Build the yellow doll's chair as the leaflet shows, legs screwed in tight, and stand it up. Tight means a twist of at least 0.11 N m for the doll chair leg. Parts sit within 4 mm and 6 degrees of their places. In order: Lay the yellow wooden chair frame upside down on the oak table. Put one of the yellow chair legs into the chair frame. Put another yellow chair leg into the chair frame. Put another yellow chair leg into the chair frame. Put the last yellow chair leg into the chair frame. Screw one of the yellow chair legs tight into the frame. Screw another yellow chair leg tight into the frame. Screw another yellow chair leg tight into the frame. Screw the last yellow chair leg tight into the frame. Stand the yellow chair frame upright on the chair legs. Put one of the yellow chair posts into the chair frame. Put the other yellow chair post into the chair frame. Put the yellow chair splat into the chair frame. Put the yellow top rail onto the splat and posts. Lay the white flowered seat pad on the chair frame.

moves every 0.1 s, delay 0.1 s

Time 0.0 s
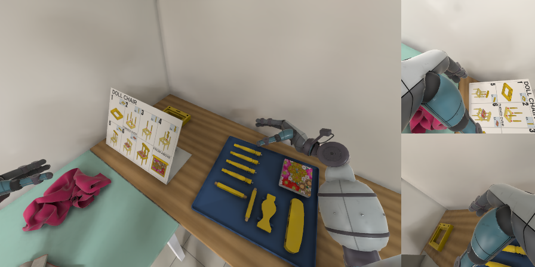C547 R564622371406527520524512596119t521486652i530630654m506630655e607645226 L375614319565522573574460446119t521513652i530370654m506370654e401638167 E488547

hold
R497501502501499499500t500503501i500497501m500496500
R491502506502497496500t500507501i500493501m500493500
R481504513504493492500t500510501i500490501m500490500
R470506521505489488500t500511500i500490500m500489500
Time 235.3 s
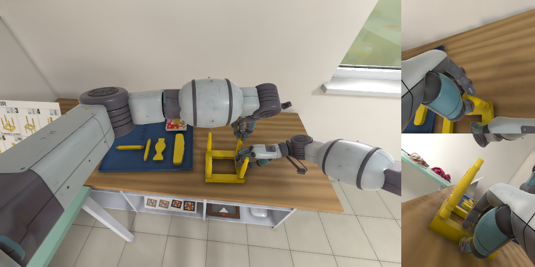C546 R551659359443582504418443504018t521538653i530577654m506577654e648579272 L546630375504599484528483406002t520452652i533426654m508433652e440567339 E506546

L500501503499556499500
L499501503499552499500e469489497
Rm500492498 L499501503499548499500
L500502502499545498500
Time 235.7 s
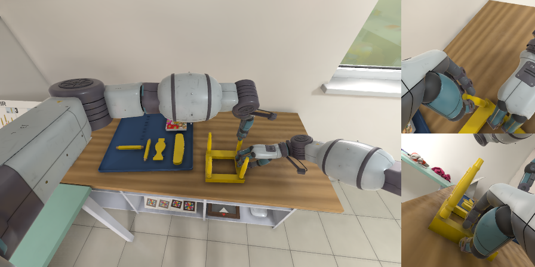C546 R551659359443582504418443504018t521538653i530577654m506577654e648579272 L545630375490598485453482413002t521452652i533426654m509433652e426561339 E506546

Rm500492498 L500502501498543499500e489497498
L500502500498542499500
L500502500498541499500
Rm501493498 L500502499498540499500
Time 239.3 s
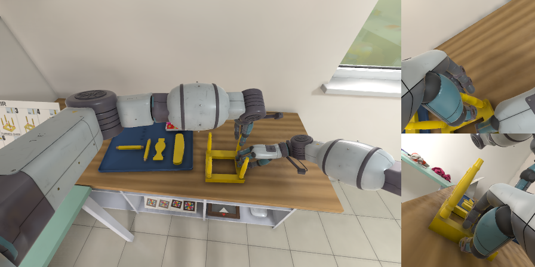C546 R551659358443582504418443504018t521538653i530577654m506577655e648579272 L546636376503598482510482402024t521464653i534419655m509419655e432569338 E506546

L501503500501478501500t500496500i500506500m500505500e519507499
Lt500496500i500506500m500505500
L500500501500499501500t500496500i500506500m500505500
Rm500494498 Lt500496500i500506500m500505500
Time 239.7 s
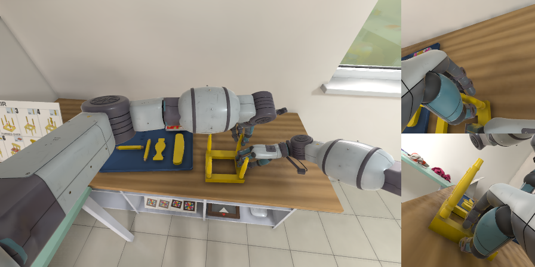C546 R551659359443582504418443504018t521538653i530577654m506577655e648579272 L546637376507598484537483409015t521460653i534425655m509424655e439573337 E506546

Lt500496500i500506500m500505500
Lt500501500i500501499m500506500
Lt501492498i499506498m499504498
Lt502481494i498510496m499508495
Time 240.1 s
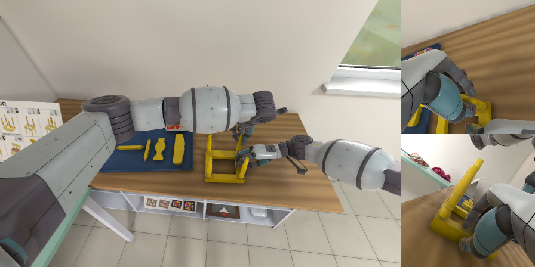C546 R551659358443582504418443504018t521538653i530577654m506577654e648579272 L546637376507599484538483409011t521460654i534429655m509428656e440573337 E506546

Lt503472490i497514495m499512493
L501501500500509500500t502479492i498510496m499509495
L501501501500528500500t502483494i498509497m499508496
L501501501499544500500t501481493i497511496m499509495e471487501
L501501501499550500500t501479492i497512495m500510495
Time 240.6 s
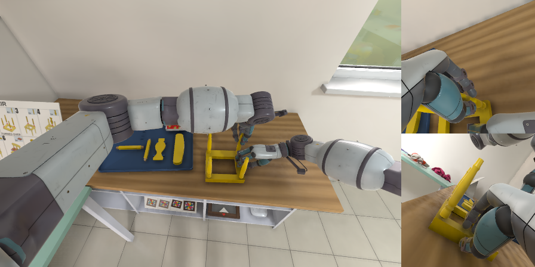C546 R551659358443582504418443504018t521538653i530577654m506577654e648579272 L546637376503599484521483404006t523456653i534430655m508429654e437571337 E506546

Rm501494499 L501501501499550500500t500476491i497514495m500510495e471487500
L501501501498549499500
L501501501498548499500t497477491i496515494e481484500
L501501501499545499500t497478491e488482501
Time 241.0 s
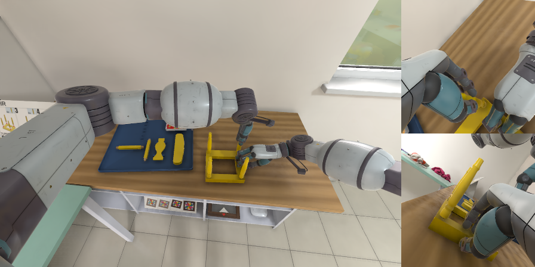C546 R551659358443582504418443504018t521538653i530577654m506577654e648578272 L546637375490598485453482413004t527454652i535429655m508432653e426565338 E506546

L501500501499541499500
Rm500495499 L501500501498527499500
L501500501498512499500t493480492i497518493
L500500501499503499500
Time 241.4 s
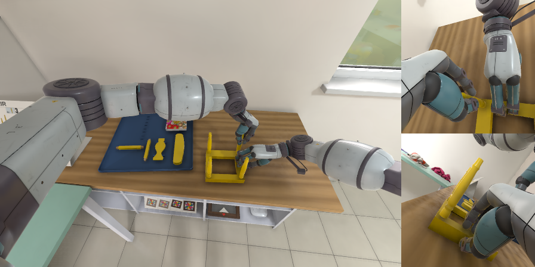C546 R551659359443582504418443504018t521538653i530577654m506577654e648579272 L546637376484598492415483451002t530453652i534427655m508435652e423561338 E506546

Lt492480492m500503498
Lt495483494i497515495
L501500501t497493498i499506498m500501499
Lt500501500i499500500m501500500
Li500499500m500499500
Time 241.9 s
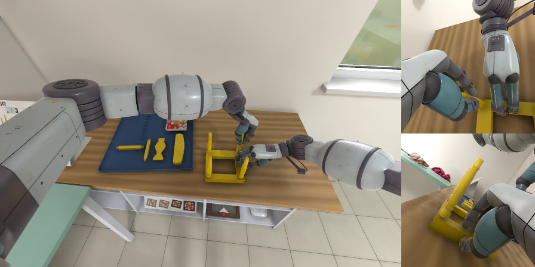C546 R551659359443582504418443504018t521538653i530577654m506577654e648579272 L546637376485599492414483453002t531453652i535427655m507435652e423561338 E506546

Lt499501500
Rm499495499 Lt499501500i499500500m500498500
Rm499495500 Lt499502500i499498500m500497500
Lt497506500i499495499m500491501
Lt492508501m501488502
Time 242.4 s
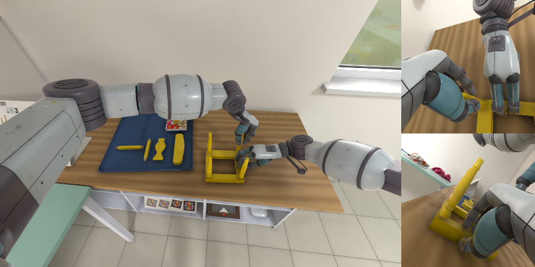C546 R551659358443582504418443504018t521538653i530577654m505577654e648579272 L546637376485599492413483453007t531456652i534424656m507433652e423561338 E506546

Lt492506501i500498499m502487502
Lt494502501m501494502
Rm501494499 Li500501500m501499501
Lt498498500m500500501
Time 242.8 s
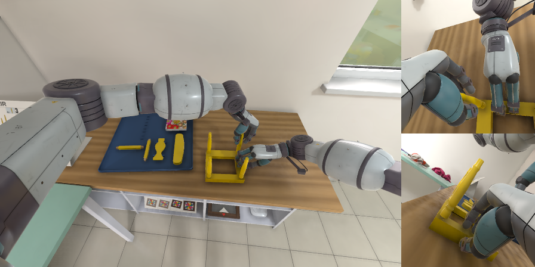C546 R551659358443582504418443503018t521538653i530577654m505577655e648579272 L546637376485599492413483453022t523463653i534421654m509420654e423561338 E506546

Lt499495500i500504500m500503500
Lt499495500i500505500m500506500
Lt500495500i500505500
Lt500495500i500505500m500506500
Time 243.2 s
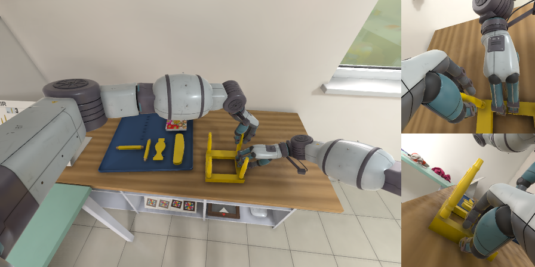C546 R551659358443582504418443504018t521538653i530577654m506577655e648579272 L546637376485599492413483453014t522458653i534425655m509424655e423561338 E506546

Lt499500500i500501500m500506500
Lt500498499i500502499m500502499
Rm501495498 Lt501488496i499507498m500505497
Lt502479492i498511496m499508495
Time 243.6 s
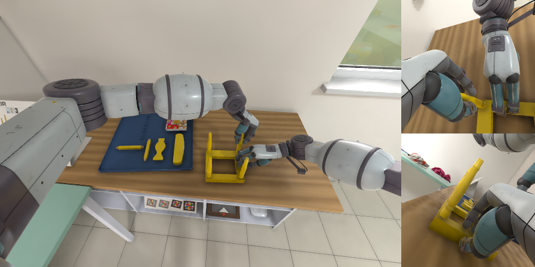C546 R551659358443582504418443504018t521538653i530577654m506577655e648579272 L546637376485599492413483453010t522458653i534426655m509427655e423561338 E506546

L500501501t502481494i498510497
L500501501500501500500e501496501
L500501501500513501500e503490503
Rm500495499 L501501501499528501500t501482494
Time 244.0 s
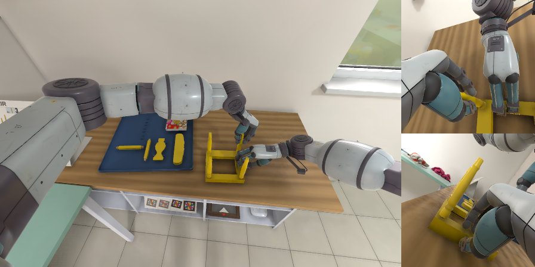C546 R551659359443582504418443504018t521538653i530577654m506577654e648579272 L546637376485599492412483455007t522455653i534427655m508429654e423561338 E506546

L501501501499537500500t501479493i498512496m500508497
L501501500499540500500t500477491i497514495m500508496e513506501
L501501500499541500500t498475490i497515494
L501501500499542501500t497476490
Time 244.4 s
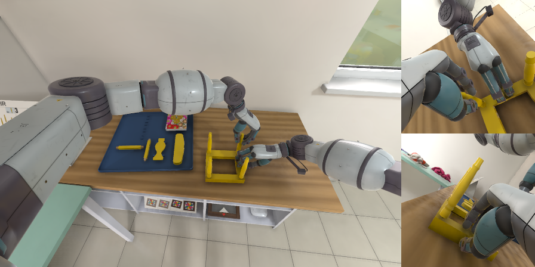C546 R551659358444582504418443504018t521538653i530577654m506578654e648579272 L546637376483599502402483505005t526454653i534425655m508432653e426560339 E506546

L501501499499544501500t495477491i497517494
Rm500494500 L501500499499547501500m500504498e535503503
L501500499499550501500t491480491i496518493
L502500498499540501500t495481492i496515495m500505497
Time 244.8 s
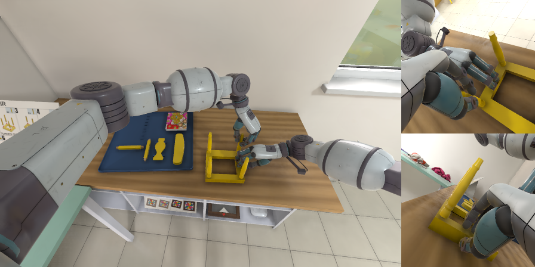C546 R551659358443582504418443504018t521538653i530577654m506577654e648579272 L545637377487598512424483563000t531449651i535425655m507435652e437564339 E506546

L502500498499521501500
Lt492483492i497517494m501501498
hold
hold
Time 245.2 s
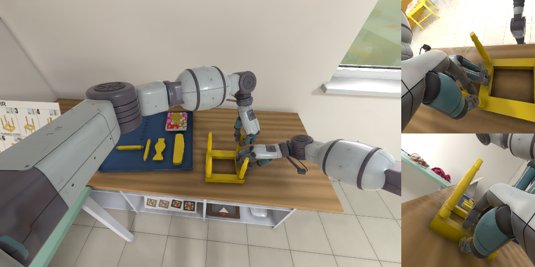C546 R551659358443582504418443504018t521538653i530577654m506577655e648579272 L546637377491599514444483581000t533448651i534424655m508438651e445564340 E506546

Lt494491497i498509497m500500499
Lt499500500i499500500m499500500
Rm499495499 Li499499500m500499500
Lt499501500
Li500499500m500498500
Lt499501500i500499500m500497501
Lt498505500i500495499m500492501
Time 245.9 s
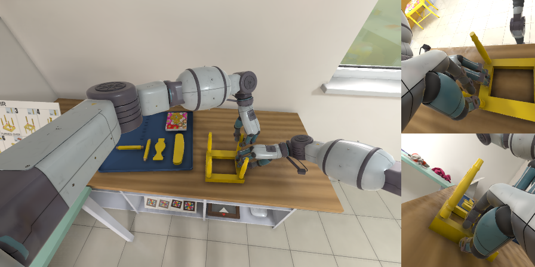C546 R551659358443582504418443503018t521538653i530577654m505577655e648579272 L546637377490599514444483581001t534451651i534422656m507438650e445564340 E506546

Rm501495499 Lt492512501i499494499m501482503
Lt488514502m502479504
Rm501496499 Lt490509502i499500500m502481504
Li500503500m502489502
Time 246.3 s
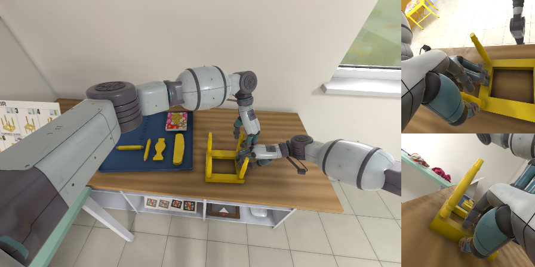C546 R551659358443582504418443503018t521538653i530577654m506577654e648579272 L546637377491599514444483581024t525463653i533416655m508421653e445564340 E506546

hold
Lm502495501
Lm501497501
hold
Lm501499501
Rm500495499 Lm500499501
L500499500m500500501
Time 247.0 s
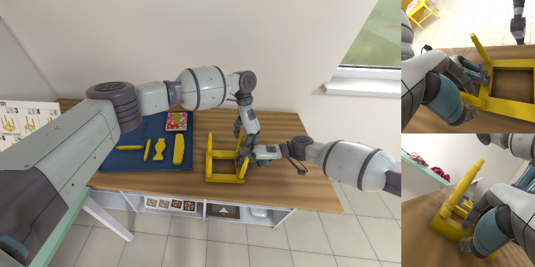C546 R551659358443582505418443503018t521538653i530577654m506578654e648579272 L546637377491599514444483581027t522465653i533419655m510416655e445564340 E506546

L500493501500501501500e500492502
L500482502m500501500e499487503
Rm501495500 L500470502m499503499e498483503
L499463500500498501500t500501500e496480503
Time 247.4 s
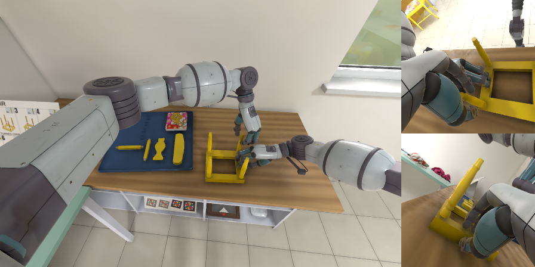C546 R551659358443582504418443504018t521538653i530577654m506578654e648579272 L546631377490599514445483581026t522465653i533419655m510416656e445561340 E506546

L499463497500495504500e496477503
L496471492501487509500
L493482486502477515500
Rm500495499 L491491481504469519500
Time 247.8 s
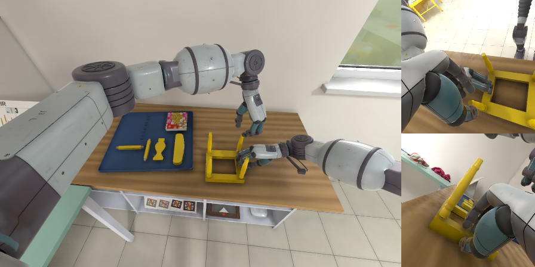C546 R551659358443582504418443504018t521538653i530577654m506577655e648579272 L544617374480597513436477573026t522466653i533419655m509419655e443552342 E506546

Rm499495499 L492496479506464521500e499472502
L493498479507460519500e499471502
L494498479509458517500e498473501
L494500480511458514500e497476500
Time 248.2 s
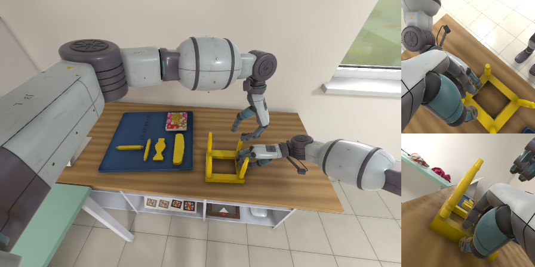C546 R551659358443582504418443504018t521538653i530577654m505577654e648578272 L539615365449586501418450529026t522466653i533419655m509419655e442541343 E506546

L497500482512458511500e498476499
L499500483513457508500e498477499
L500501484514457505500e498479499
Rm501495500 L501502485515457503500e498482499
